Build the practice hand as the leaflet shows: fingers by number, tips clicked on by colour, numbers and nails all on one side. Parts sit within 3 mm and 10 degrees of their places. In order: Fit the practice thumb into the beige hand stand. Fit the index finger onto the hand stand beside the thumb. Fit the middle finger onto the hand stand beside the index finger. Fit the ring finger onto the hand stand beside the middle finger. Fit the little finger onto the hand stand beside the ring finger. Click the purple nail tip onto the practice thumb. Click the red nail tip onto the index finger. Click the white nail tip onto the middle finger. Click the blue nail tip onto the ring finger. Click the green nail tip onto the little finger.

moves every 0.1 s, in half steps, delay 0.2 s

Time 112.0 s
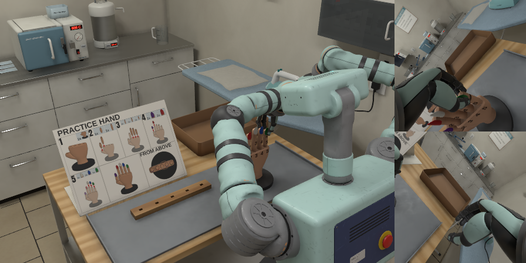C529 R594651580500600500438500579028t512519605i518560605m503559605e670622524 L557668550496600498556501417010t512472604i517449605m503449604e518620478

L497516497
L497516497
L499512499
L499506496
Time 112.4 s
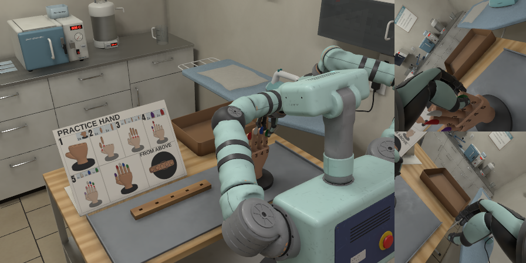C529 R594651580500600500438500579028t512519605i518560605m503559605e670622524 L557669550496600498556501417010t512472604i517449605m503449604e518621478

L499502496
L499500499
hold
hold
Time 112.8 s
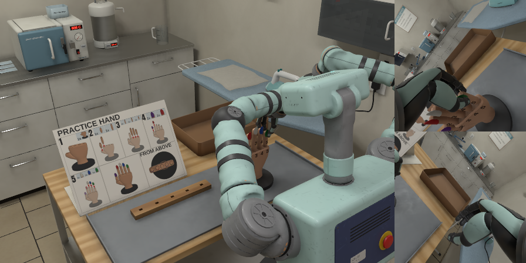C529 R594651580500600500438500579028t512519605i518560605m503559605e670622524 L557669550496600498556501417010t512472604i517449605m503449604e518621478

Lt502483494i500511496m501506498
Lt501492497i500505498m500503499
Lt500501500i499500500m500500499
Lt500501500i499499500m500499500
Lt500501500i500498500m500498500
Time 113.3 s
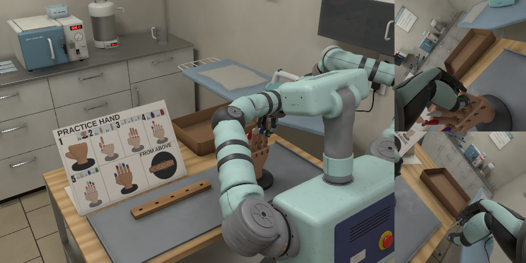C529 R594651580500600500438500579028t512519605i518560605m503559605e670622524 L557669550496600498556500417011t512472604i518449605m503449604e518621478

Lt500502500i500498500m500497500
Lt500503500i500496500m500496500
Lt500507500i500493500m500494500
Lt501506500m501495501
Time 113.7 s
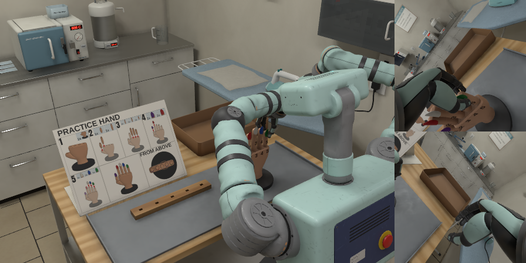C529 R594651580500600500438500579028t512519605i518560605m503559605e670622524 L557670550496600498556500417016t512475604i517447605m503446604e518621478

Lt501504500i501496500
L499496496
L499484496
L499468496
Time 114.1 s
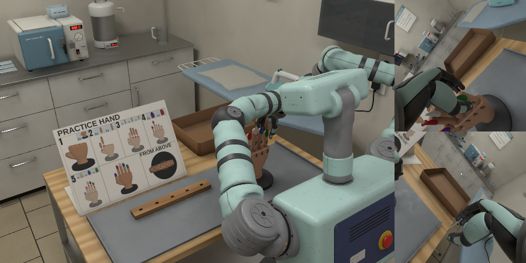C529 R594651580500600500438500579028t512519605i518560605m503559605e670622524 L557670550496600498556500417028t513481604i517440605m503441605e518621478

L496450493
L493432487
L483424470
L471422448
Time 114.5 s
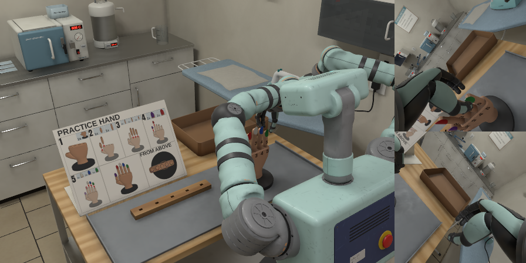C529 R594651580500600500438500579028t512519605i518560605m503559605e670622524 L556662549496600498556500417028t513481604i518440605m504441605e518618477

L460426433
L455434428
L456446429
L459460435
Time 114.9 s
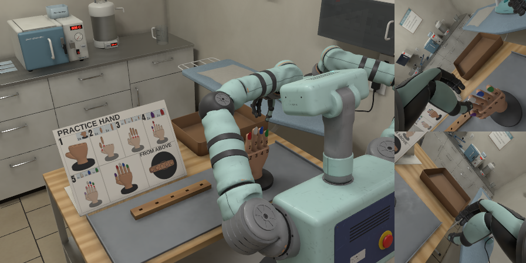C529 R594651580500600500438500579028t512519605i518560605m503559605e670622524 L550646538496600499556501417028t513481604i518440605m504441605e510607470

L468482448
L477500461
L487506477
L493504490
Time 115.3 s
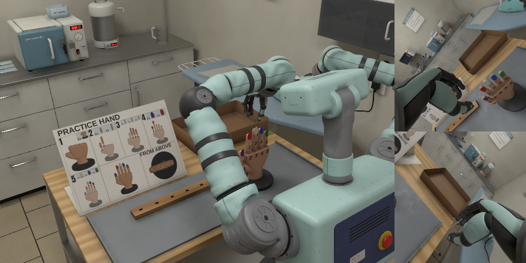C529 R594651580500600500438500579028t512519605i518560605m503559605e670622524 L542640526496600499556501417028t513481604i518440605m504441605e499599460

hold
hold
L500496497
hold
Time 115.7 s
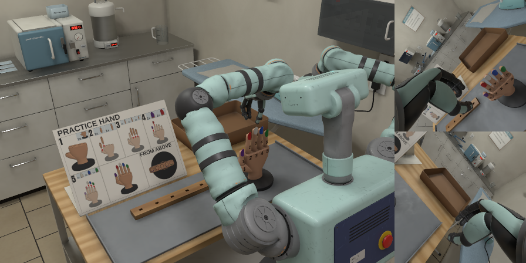C529 R594651580500600500438500579028t512519605i518560605m503559605e670622524 L541641524496600498556500417028t513481604i518440605m504441605e497598458

hold
hold
hold
hold
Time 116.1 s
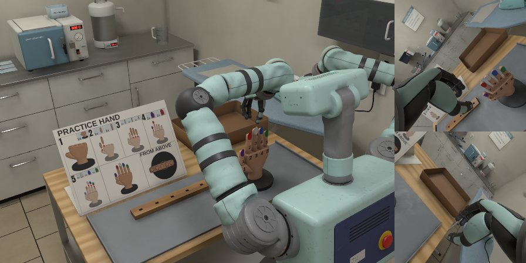C529 R594651580500600500438500579028t512519605i518560605m503559605e670622524 L541641524496600498556500417028t513481604i518440605m504441605e497598458

hold
hold
hold
hold
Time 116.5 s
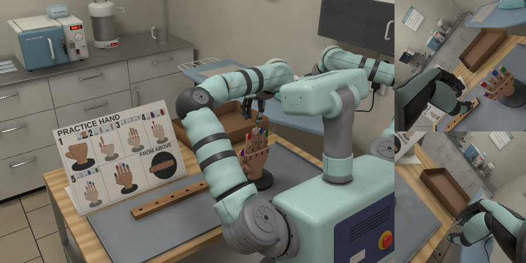C529 R594651580500600500438500579028t512519605i518560605m503559605e670622524 L541641524496600498556500417028t513481604i518440605m504441605e497598458

done
